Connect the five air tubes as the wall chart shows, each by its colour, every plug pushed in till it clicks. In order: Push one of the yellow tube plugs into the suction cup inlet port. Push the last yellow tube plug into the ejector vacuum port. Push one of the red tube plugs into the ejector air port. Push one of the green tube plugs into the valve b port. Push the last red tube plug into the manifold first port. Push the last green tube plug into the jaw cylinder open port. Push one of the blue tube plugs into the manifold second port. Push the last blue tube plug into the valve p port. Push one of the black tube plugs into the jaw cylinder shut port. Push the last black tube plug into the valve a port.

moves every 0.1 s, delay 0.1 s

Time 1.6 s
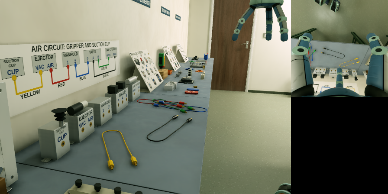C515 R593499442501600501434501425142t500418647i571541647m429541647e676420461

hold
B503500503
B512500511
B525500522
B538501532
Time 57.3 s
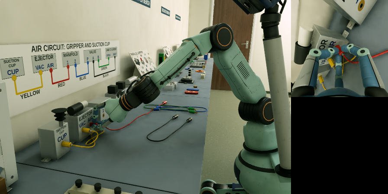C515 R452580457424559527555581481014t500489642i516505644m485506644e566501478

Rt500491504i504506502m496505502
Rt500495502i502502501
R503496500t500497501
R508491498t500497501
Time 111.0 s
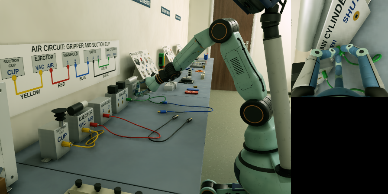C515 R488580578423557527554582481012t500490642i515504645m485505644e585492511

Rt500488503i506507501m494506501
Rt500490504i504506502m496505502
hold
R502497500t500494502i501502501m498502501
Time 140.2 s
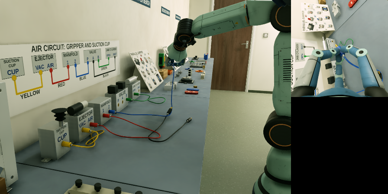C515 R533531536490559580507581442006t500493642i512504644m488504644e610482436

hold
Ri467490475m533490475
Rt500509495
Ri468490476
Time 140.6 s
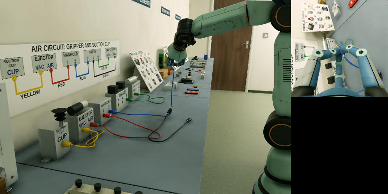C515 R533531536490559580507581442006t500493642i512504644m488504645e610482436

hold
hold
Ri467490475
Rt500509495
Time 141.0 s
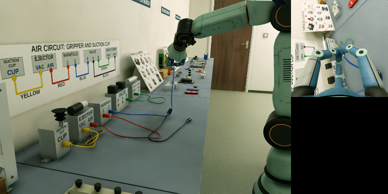C515 R533531536490559580507581442006t500493643i512504644m488504644e610482436

hold
Ri467491476m533491475
hold
Rt500508495
R502500501
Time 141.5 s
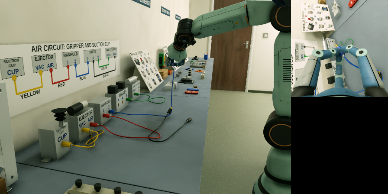C515 R533531536490559580507581442006t500493643i512504644m488504644e610482436

R504500502500502500500
R509501505500506500500t500508496
R515502509500509500500
R521502514501512500500
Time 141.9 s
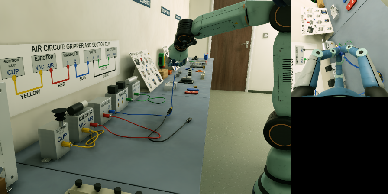C515 R536531537495559581504581442006t500493643i512504644m488504644e609482436

R525503516502514500500
R526503516502516500500
R524502515502515499500i467491475
R519502512502512499500t500507496
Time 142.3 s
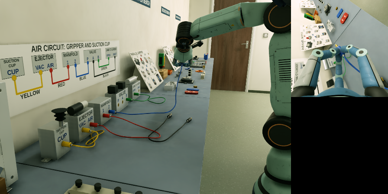C515 R547532544512557582491582444006t500493643i512504644m488504644e606483437

R513502508502508499500
R508501505502505499500
hold
R501500501500501500500i467492475
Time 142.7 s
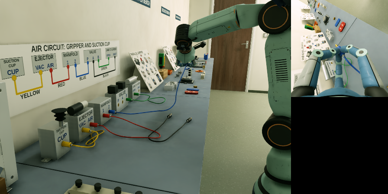C515 R553533547521554581486584447006t500493643i512504644m488504644e603483439

Rm533492475
hold
Ri467492476
Rt500506497
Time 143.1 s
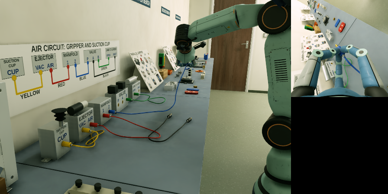C515 R553533548522554581486584447006t500493643i512505644m488504644e603483439

hold
hold
R497502501500499500500
R492506502500496500500
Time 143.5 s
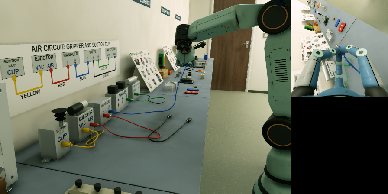C515 R553533548522554581486584447006t500493643i512505644m488504644e603483439

R480513506500491498500i467492475
R467521509500486497500
R453530509500479497500
R444536506500473497500m534492475
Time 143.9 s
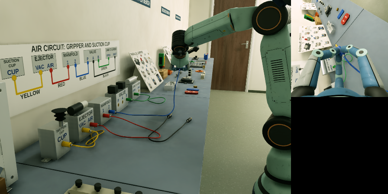C515 R538542551506554584501584446006t500493643i512505644m488504644e598485444

R443536502500471497500t500505497
R443536498499469498500
R447532491499468499500
R454527485499469500500
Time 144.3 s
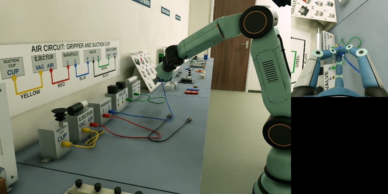C515 R515556551476555580524583450006t500492643i512504644m488504645e592487448

R460522478498469500500
R465519473498470501500t500505498i466492475
R470515468497470501500
R473513463497470501500m534493475
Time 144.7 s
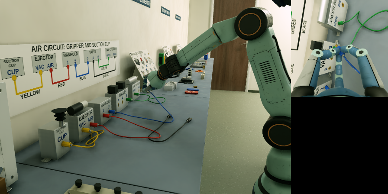C515 R497566540445557560545582463006t500492643i512504644m488504645e589488451

R477511463497472502500
R478512466496475502500
R480515473497480502500
R481518481498486501500i466493475
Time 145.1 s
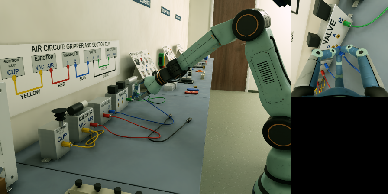C515 R487571524426558532555581479006t500492643i512505644m488505645e588489452

R483519489498492501500t500504498
R486518496
R491512500500499500500
R495506500
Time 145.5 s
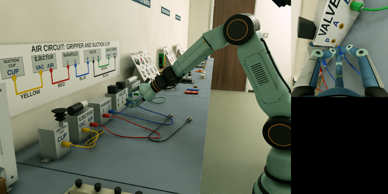C515 R480579520422558524556581483006t500492643i512505644m488505645e582492457

R498502500
hold
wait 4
R497500501
R494500501500499501500t500503498
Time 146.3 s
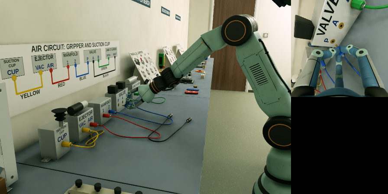C515 R479580520422558524556581483006t500492643i512505644m488505645e581493458

R493500501
R494500502500499500500
R494500502t500503499
R494499502m535493474
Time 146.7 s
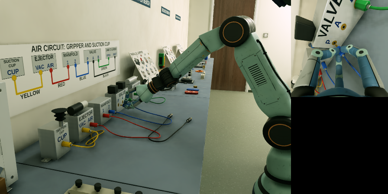C515 R476580520422558522556582484006t500492643i512505644m488504645e579494459

R495500501
R496500501
R495500502
R495500502
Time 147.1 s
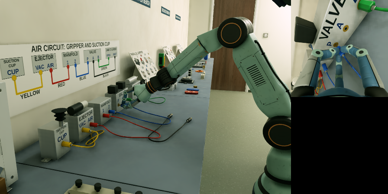C515 R474580521422558522556582484006t500492643i512505644m488505644e578495460

R494500502
R492500502
R490501503
R490500503
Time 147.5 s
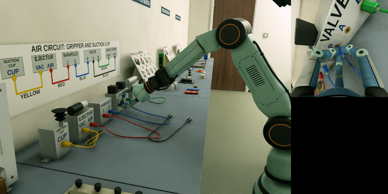C515 R472580522422558522556581484006t500493643i512505644m488505645e576496461

R490501503m534492474
R491502502
Rt500514490i472485479m528485479
hold
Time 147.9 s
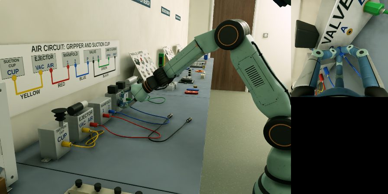C515 R470580522422558522556581484006t500494642i512506644m488506644e576497461

R497501501
R499501500
R501501500
R502500499
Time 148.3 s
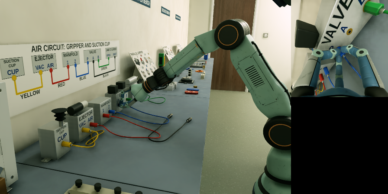C515 R471580522422558522556581484005t500494641i512504644m488505644e576496461

Ri472488479m529487479
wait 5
Rt500507496i484494491m516494491
Rt500499500i499500500m501500500
Rt500498500i502501500m498501500
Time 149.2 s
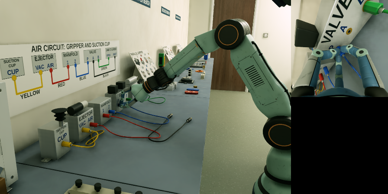C515 R471580522422558522556582484006t500494642i513504645m487504645e576496461

hold
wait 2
Rt500490502i505505500m495504500
Rt500485504i507507501m494506501
Ri505506502
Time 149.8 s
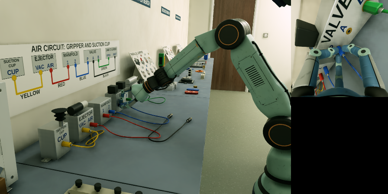C515 R471580522422558522556582484018t500486643i517507645m483507645e576496461

Rt500494502
R502497499t500494502m498502501
R506492498t500493503
R512486496t500493502
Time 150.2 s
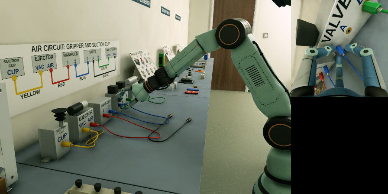C515 R472578521422558522556582484032t500476646i521512646m479512646e578495460

R518482495500501500500t500498501
R521483493499505499500t500501500
R520488491497510499500
R518494488496516499500
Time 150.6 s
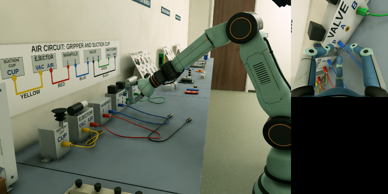C515 R480572519423558526555581480033t500474647i521512646m479512646e584491455

R520499487495522499500
R522501485494525499500
R524503484493526499500
R525503483494527499500
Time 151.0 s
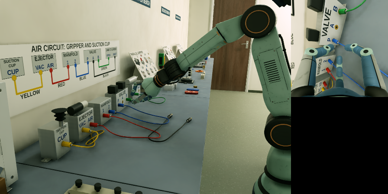C515 R489571514435562545545578457033t500475647i521512646m479512646e592487447

R525503483495528499500
R524503484495528499500
R523503484495528498500
R523503484496528498500
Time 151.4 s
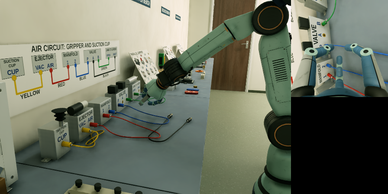C515 R502572506462567564520573435033t500475647i521512646m479512646e597485444

R523502484497528497500
R523502485498529496500
R522502485499530495500
R521503486500530494500
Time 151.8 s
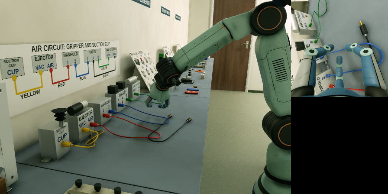C515 R512572501490569571496571430033t500475647i521512646m479512646e594486444

R519503487501528494500
R516505489502524494500
R512509492502519494500
R507513495502512496500
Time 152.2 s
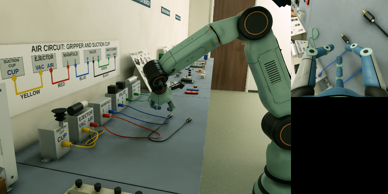C515 R522574495523567570476574437033t500475647i521512646m479512646e584489445

R504516498501507498500
R501515500
R500510500
R500505500500500499500
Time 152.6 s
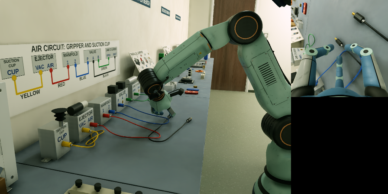C515 R523580494531566569472575441033t500475647i521512646m479512646e577493445

hold
hold
hold
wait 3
R502500504t500504499i497498499m503499499
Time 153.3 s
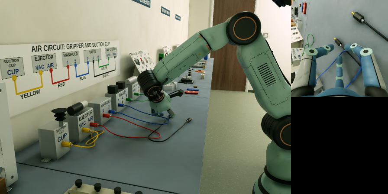C515 R523581494532565569473576441033t500475647i521512646m479512646e577493445

R504500510t500507497i493496497m507496497
R506503515t500503499i498499499m502499499
R508506519t500498501i502501501m499501501
R508509517
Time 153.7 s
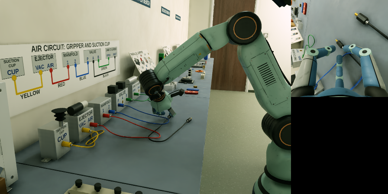C515 R525581498532565569473576441023t500480645i516509645m483510645e577493446

R506512513
R503512507
R501510503
R500507500
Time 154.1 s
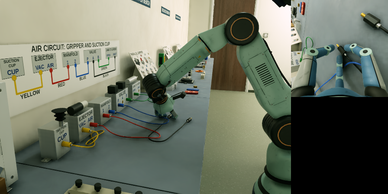C515 R528586504532565568473576440029t500477647i520511646m481511646e576493448

hold
Ri501504501
R500503501m499505502
Ri501506502
Rm498506502
Rt500505500i497503502m503502502
Ri496501501m504501501
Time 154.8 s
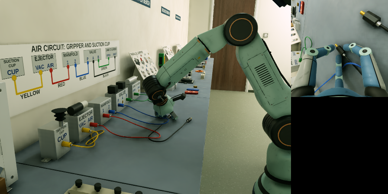C515 R527587504532565569473576441027t500477647i520508646m481508646e576494448

R500504501t500501499i498502500m501502500
Rt500506497i492499497m507499497
Rt500510496i488497495m512496495
Rt500513495i484494493m516494493
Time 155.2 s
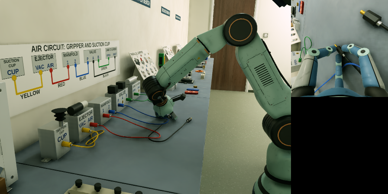C515 R527588504532565569473576441015t500484645i514505645m486505644e575494448

Rt500509496i486495493m514495493
Rt500514492i476490485m523490485
Rt500517489i472487480m527488480
R500501499t500517490
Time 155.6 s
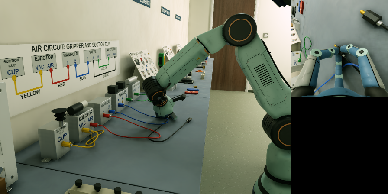C515 R527588504532565569473576441008t500490643i512504644m488503644e575494448

hold
hold
hold
R502498500t500516490i472488480m528488480
R504494500
